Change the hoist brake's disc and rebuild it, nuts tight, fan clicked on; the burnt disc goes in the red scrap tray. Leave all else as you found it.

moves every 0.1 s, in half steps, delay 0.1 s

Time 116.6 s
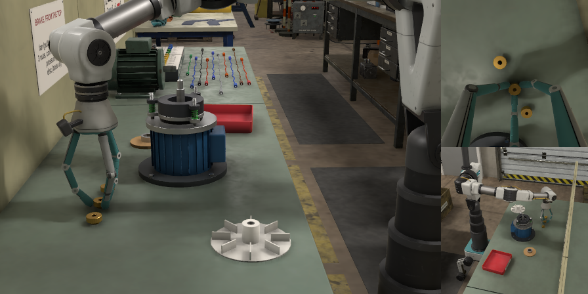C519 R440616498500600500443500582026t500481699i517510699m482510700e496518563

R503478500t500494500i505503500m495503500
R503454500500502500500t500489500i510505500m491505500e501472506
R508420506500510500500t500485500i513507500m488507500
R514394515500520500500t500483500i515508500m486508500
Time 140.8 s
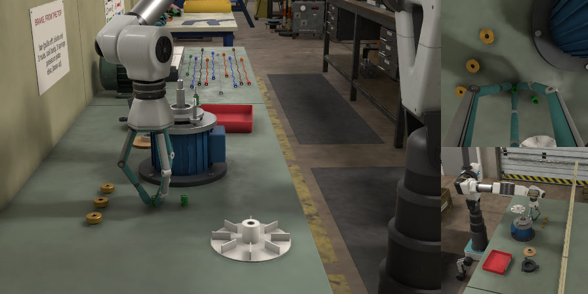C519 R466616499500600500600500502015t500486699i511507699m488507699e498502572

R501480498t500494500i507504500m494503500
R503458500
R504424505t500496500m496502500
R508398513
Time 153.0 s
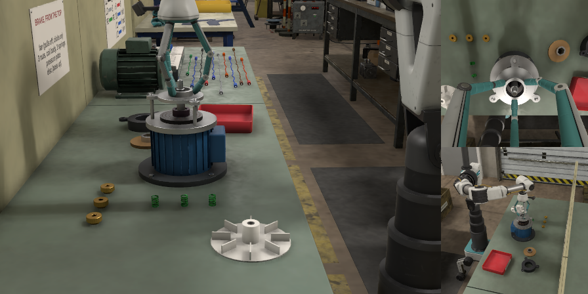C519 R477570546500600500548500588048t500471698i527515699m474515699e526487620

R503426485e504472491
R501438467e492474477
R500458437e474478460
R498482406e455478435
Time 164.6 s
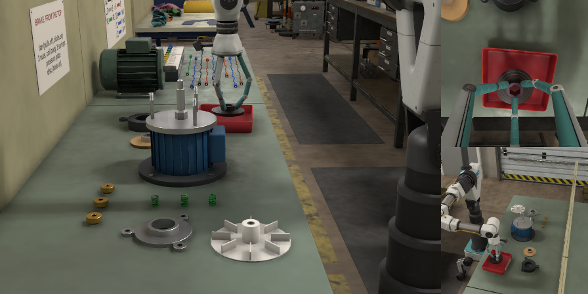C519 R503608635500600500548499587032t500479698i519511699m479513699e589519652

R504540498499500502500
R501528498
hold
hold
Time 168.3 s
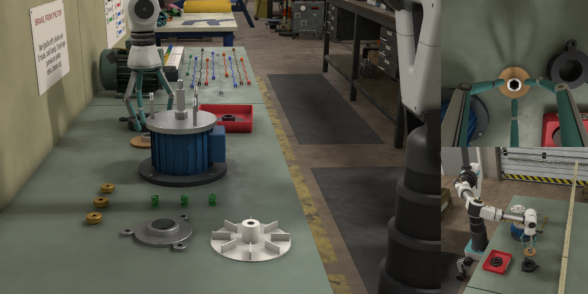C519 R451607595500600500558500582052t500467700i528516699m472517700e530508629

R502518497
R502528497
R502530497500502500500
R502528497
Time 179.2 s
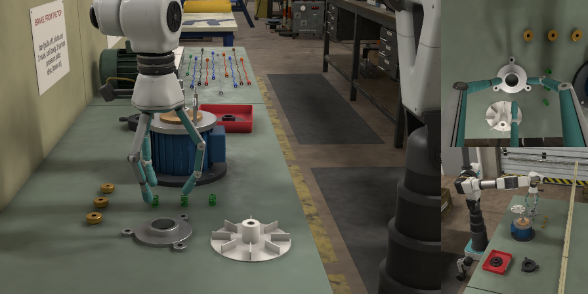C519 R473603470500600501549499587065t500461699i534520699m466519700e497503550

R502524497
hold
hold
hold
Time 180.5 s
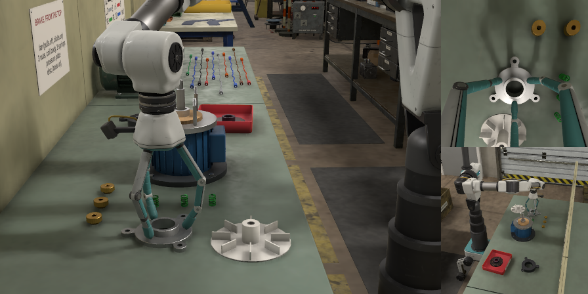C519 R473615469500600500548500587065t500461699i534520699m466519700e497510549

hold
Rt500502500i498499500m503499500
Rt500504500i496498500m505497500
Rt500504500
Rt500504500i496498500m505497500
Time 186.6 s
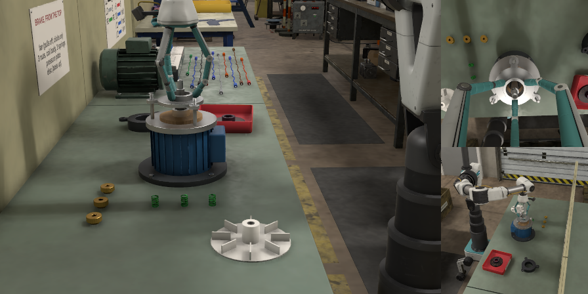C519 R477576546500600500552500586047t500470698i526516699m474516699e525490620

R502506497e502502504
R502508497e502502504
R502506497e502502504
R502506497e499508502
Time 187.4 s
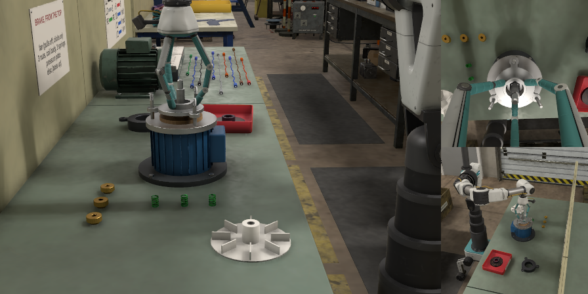C519 R477580546500600500552500586047t500471698i526516699m474516699e524491619

R502506497
R502504497
Rt500524493i463482485
hold
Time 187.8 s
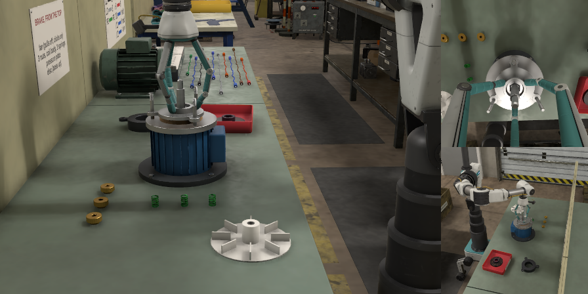C519 R477582546500600500551500586047t500471698i526516699m474516699e524492619

hold
R503500500t500512497i481491494m518488494
Rt500500501i500500501m500500501
Rt500499500i501500500m499500500
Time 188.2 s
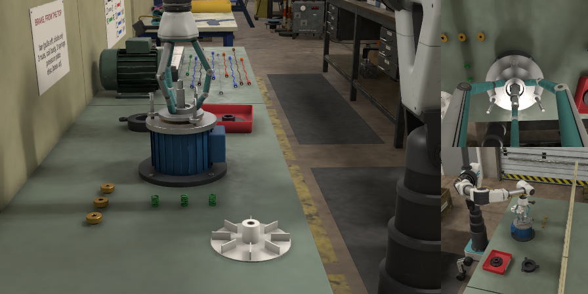C519 R477582546500600500551500586048t500470698i527516699m474516699e524492619

Rt500499500i501501500m499501500
Rt500498499i501501499m499501499
R501496498t500498500i502501500m498501500
R502478497t500493500i505503500m494503500
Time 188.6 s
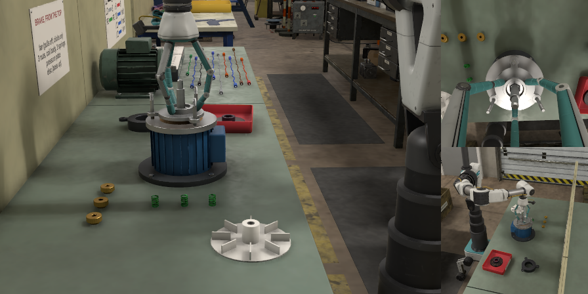C519 R477583546500600500552500586054t500467698i529518699m472518699e524492619

R502456497t500494501i505502500m494503500
R502424497m496501500
R504404498
R503400495e516464501
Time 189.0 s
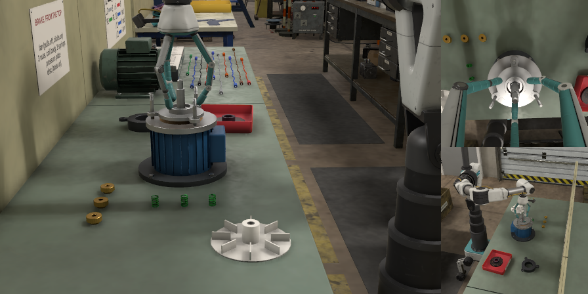C519 R477575546500600500552500586066t500461699i534520699m466520699e525489619

R504414488500506500500e511464495
R504440466500518500500
R505468440500534500500
R510500409500548500500
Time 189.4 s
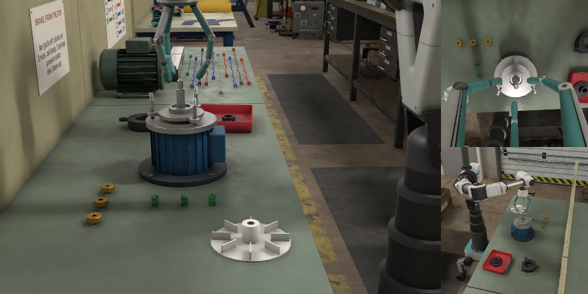C519 R477563543500600500556500583066t500461699i534520699m466520699e525483617

R510524385500556500500
R513546373500560500500e439490409
R512562372500562500500
R513576377500562500500
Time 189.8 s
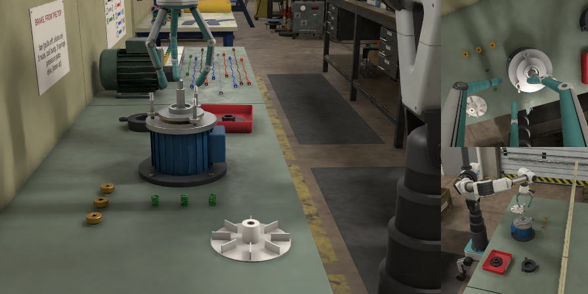C519 R478567526500600500578500562066t500461699i534520699m466520699e516481602

R512586384500562500500
R513598394499562502500
R510604405499562502500
R509612424499560502500e459542425
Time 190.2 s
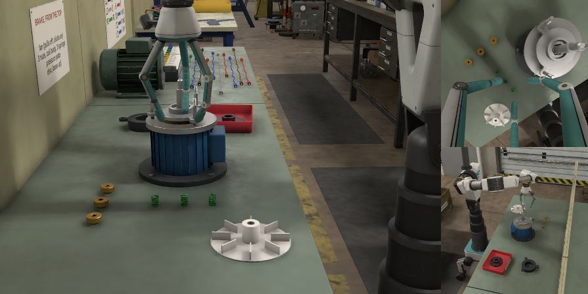C519 R480581508500600501595500532066t500461699i534520699m466520699e507485586

R507612444499554502500e466548437
R504596466499538502500e475544458
R503576482499522502500e483540476
R503546492e491524491
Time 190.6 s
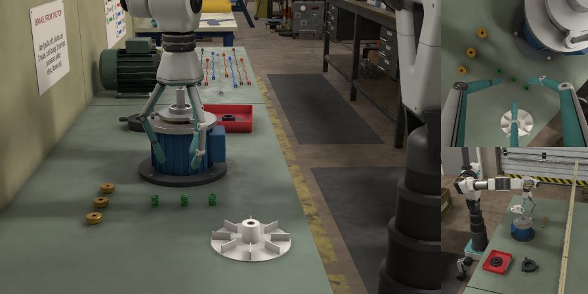C519 R481598499500600501600500505066t500461699i534520699m466520699e502491578

hold
R504508498500502500500
hold
R501498498
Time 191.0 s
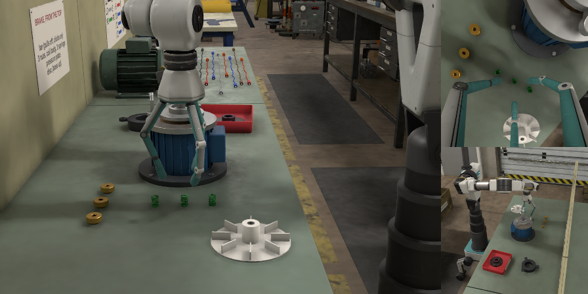C519 R481603499500600500600500502066t500461699i534520699m466520699e501493577

hold
R500506500t500505500i496497500m505497500
R500522500t500511500i491495500m510495500
R500542500t500512500i490494500m510494500
R500558500t500512500i490494500m510494500
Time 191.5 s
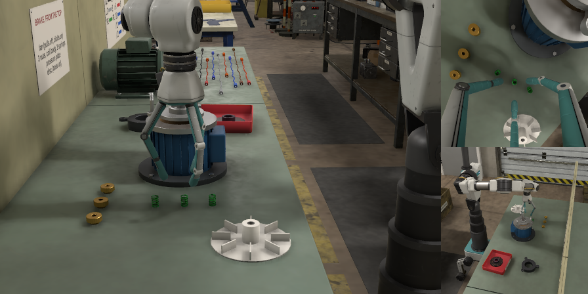C519 R480605499500600500600500502050t500469699i528516699m473516700e501495576

R501560498t500504499i495497499m505497499
R501550498t500516495i479488493m522488493
R501532498t500502500i498499500m502499500
Rt500508499i491495498m510494498
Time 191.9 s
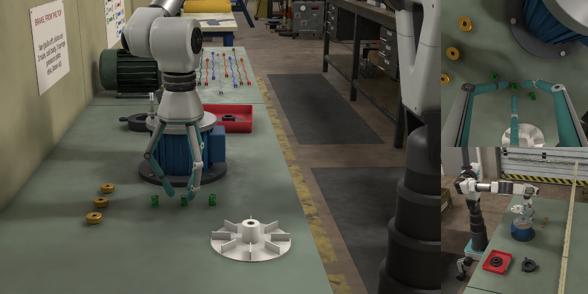C519 R480614499500600500600500502014t500485696i511506695m489506696e499500575

R503506500t500494503i508505504m491505504
Rm494503502
hold
Ri501501500
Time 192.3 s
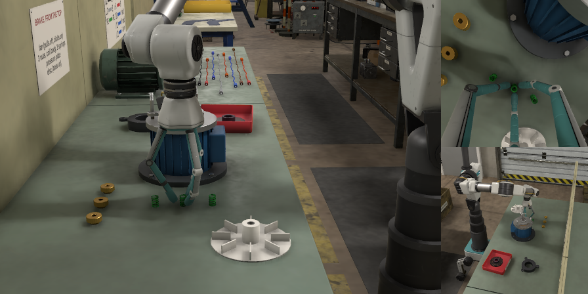C519 R480616499500600500600500502028t500480699i518510699m482510699e499500575

R501498498t500503500i497499500m503499500
Rt500505500i496497500m504498500
R498498499t500505500i496498500m504498500
Rt500505500i496497500m504498500
Rt500505500i496498500m504498500
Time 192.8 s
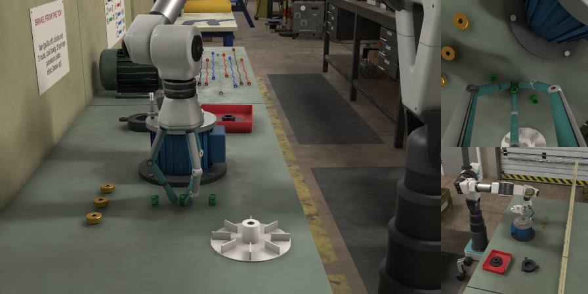C519 R480616499500600500600500502020t500484699i514508699m486508699e499500575

Rt500505500i496498500m504498500
R501498498t500505500i496498500m504497500
Rt500501500i499499500m501499500
Rt500504498i494496497m506496497
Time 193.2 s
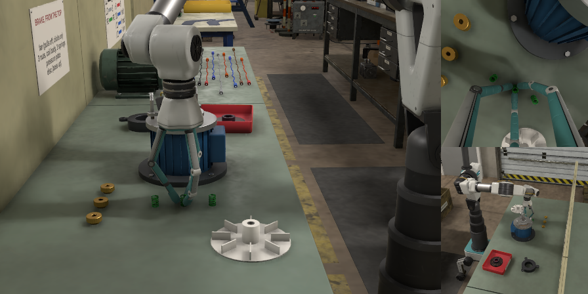C519 R480616499500600500600500502012t500489700i511507700m489507700e499500575

Rt500508496i489493495m511494495
R501496498t500508497
R501484498i490495496
R503468500
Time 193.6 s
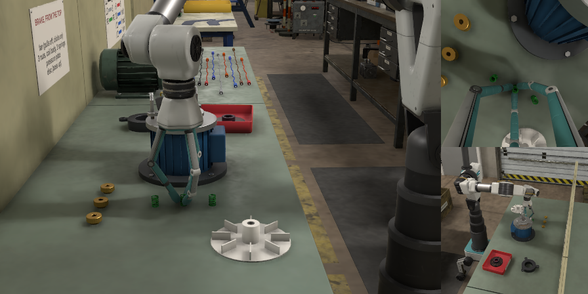C519 R480615499500600500600500502010t500490699i511506699m490506699e499500575

R503438502
R505410506
R506386519e526434540
R508372535
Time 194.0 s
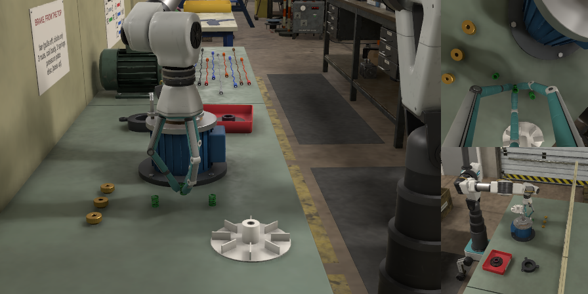C519 R480606500500600500600500502010t500490699i511506699m490506699e502493579

R511370554
R514372568
R516380582
R519388591
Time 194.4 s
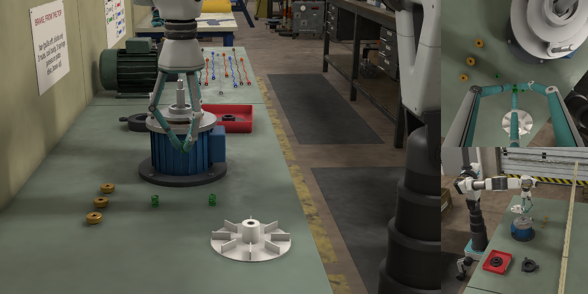C519 R481585509500600500600500502010t500490699i511506699m490506699e509482591

R520398597
R519412599e568472594
R517434587
R513460572
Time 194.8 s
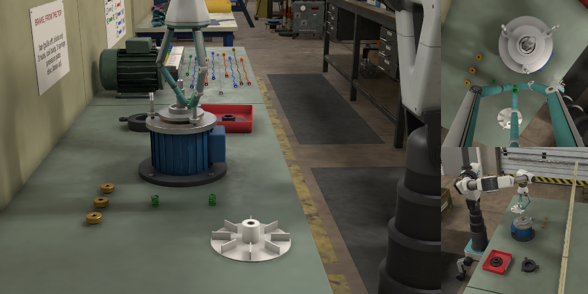C519 R484570525499600500600501502010t500490699i511506699m490506699e520477606

R511488547
R507508525
R504512508
hold
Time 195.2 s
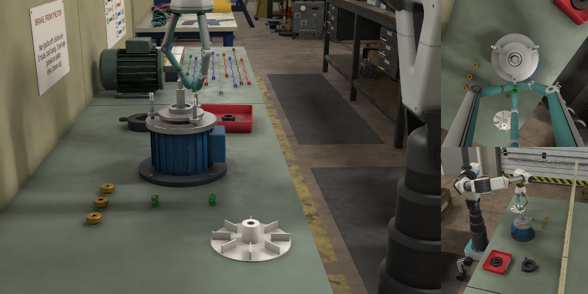C519 R485568533500600500600500502010t500490699i511506699m490506699e523478611

Ri490494496m510496496
R501500498
hold
hold
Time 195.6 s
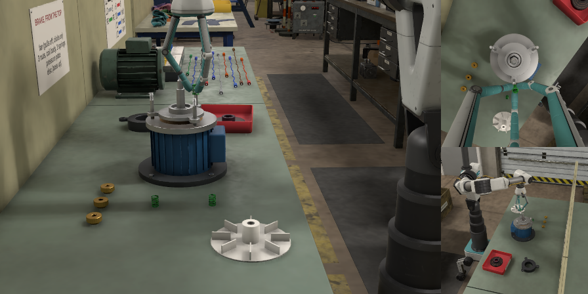C519 R485568533500600500600500502010t500490699i511506699m490506699e523478611

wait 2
R500500497
R497500498
R497504498
R498508496
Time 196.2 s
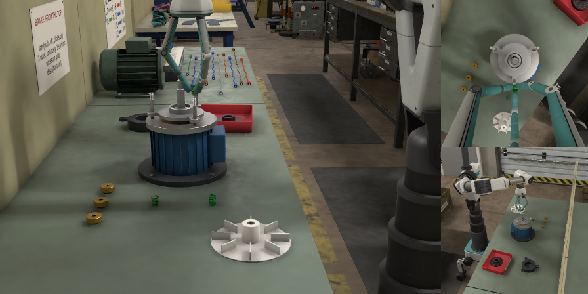C519 R484569533500600500600500502010t500490699i511506699m490507699e523478611

R500510497
R501512498
R501512498
R504512498
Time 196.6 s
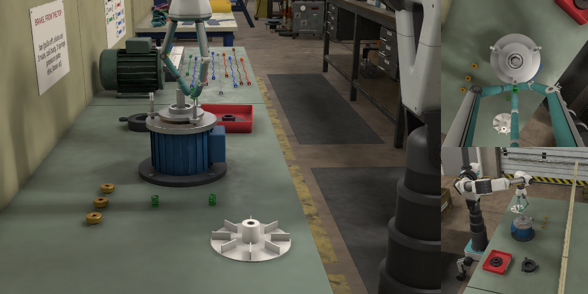C519 R484571533500600500600500502010t500490699i511506699m490507699e522479611

R502512497
R502512497
R502512497
R503512500
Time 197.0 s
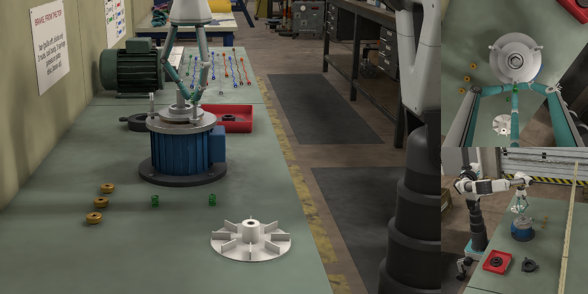C519 R484573533500600500600500502010t500490699i511506699m490507699e521480610

R503512500
R503512500
R502512497i489495496m510494497
R502512497
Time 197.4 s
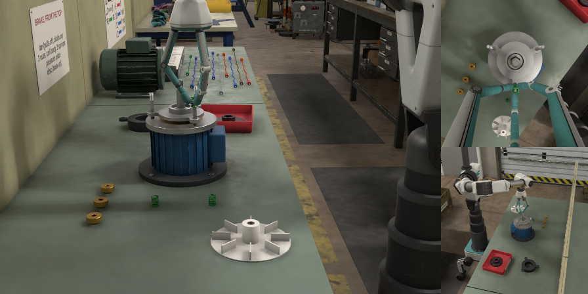C519 R484576533500600500600500502010t500490699i511506699m490506699e521481611

R502512497
R501512498
R501512498
R501512498
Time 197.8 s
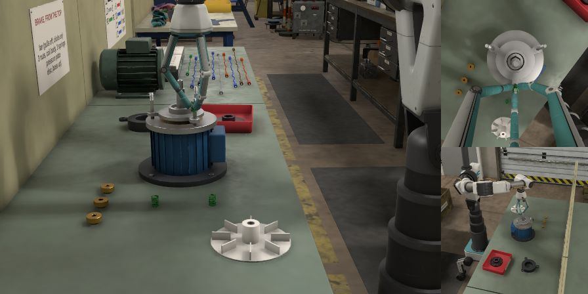C519 R484578533500600500600500502010t500490699i510507699m490506699e520482610

R502512497
R502512497
R502512497t500506499m511495496
R501512498e500502503
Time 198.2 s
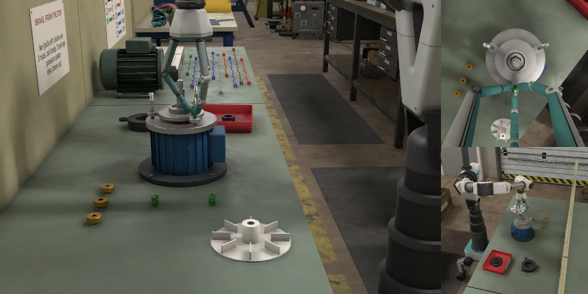C519 R484580533500600500600500502010t500490699i510507699m490506699e520483610

hold
hold
hold
hold
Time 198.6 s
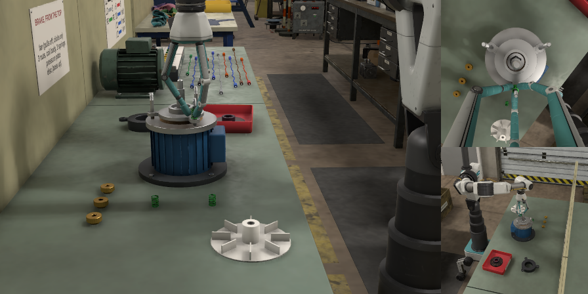C519 R484581533500600500600500502010t500490699i510507699m490506699e520483610

Rt500503499i495497498m506498498
Rt500499500i500500501m500500501
Ri501500500m499500500
Rt500498500i501501500m498501500
Rt500498500i501501499m498501499
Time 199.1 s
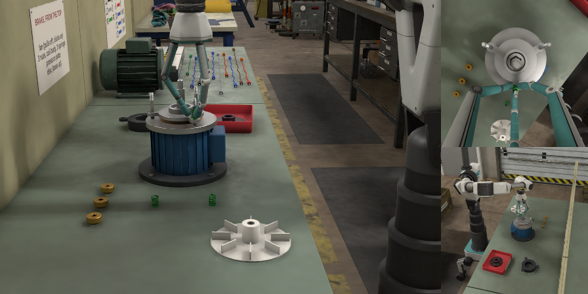C519 R484581533500600500600500502013t500489700i512507700m488507700e520483610

R504496498t500497500i502501500m498501500
R504480498t500491500i507504500m493504500
R504460498i506503500m495503500
R502440497
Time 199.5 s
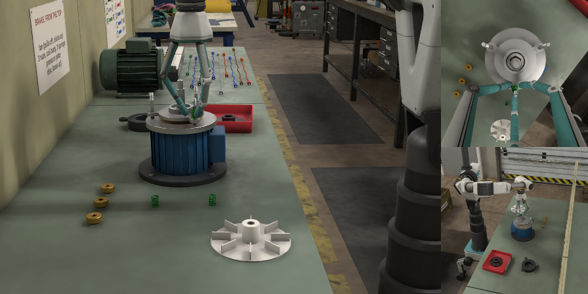C519 R484579533500600500600500502028t500480700i518511699m482510700e520482610

R501430496i501500500
R494440484
R487458469
R475490446
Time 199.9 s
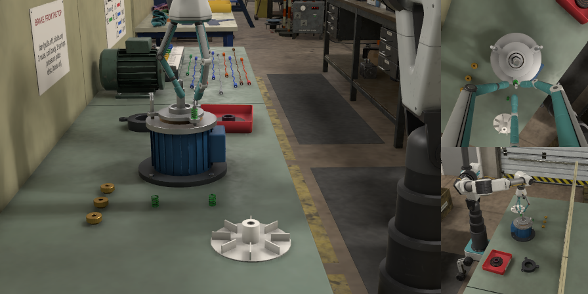C519 R483570531500600500600500502030t500479700i519511699m482511699e521479609

R462516425
R455542407e440516414
R452560401e438526408
R452574401e439538406
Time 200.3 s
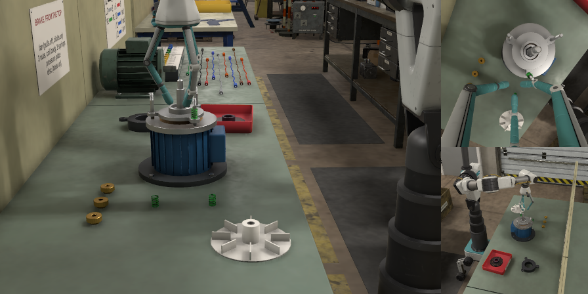C519 R477575518501600501600499502030t500479700i519511699m482511699e512480596

R454586405e444548409
R457596414e449558416
R462604425e456562423
R471606441
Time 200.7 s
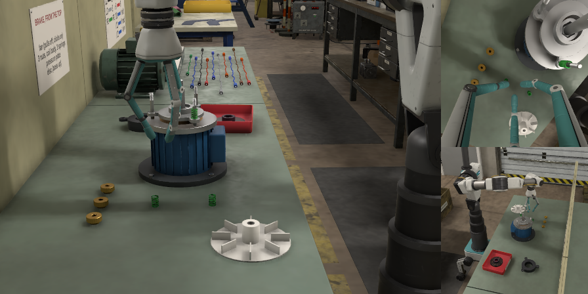C519 R469590504501600501600499502030t500479700i519511699m482511699e503488581

R480604455
R491590472
R496570485
R499542494
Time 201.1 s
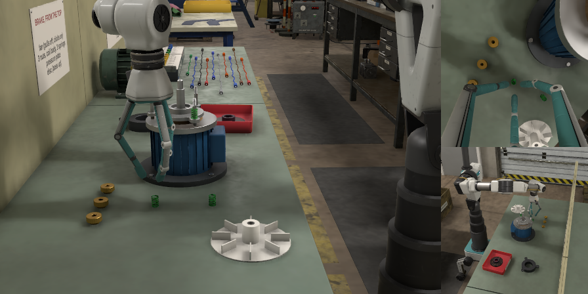C519 R466605498500600501600499502030t500479700i519511699m482511699e499498573

R501520498
hold
hold
hold
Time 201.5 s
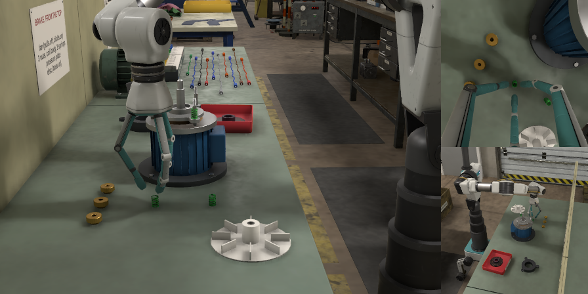C519 R466608498500600500600500502030t500479700i519511699m482511699e499499573

hold
R501516498
R503532500
R503542500
R501538498
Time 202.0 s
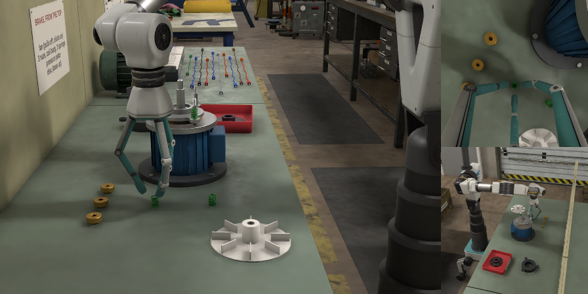C519 R466612499500600500600500502030t500479700i519511699m482511699e499502573

R502526497
R502512497
hold
hold
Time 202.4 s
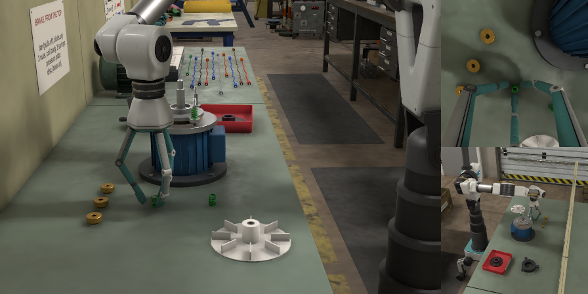C519 R466615498500600500600500502030t500479700i519511699m482511699e498504572

hold
Rt500505500i496498500m504497500
hold
Rt500505500i496498500m504498500
Rt500505500i496498500m504498500
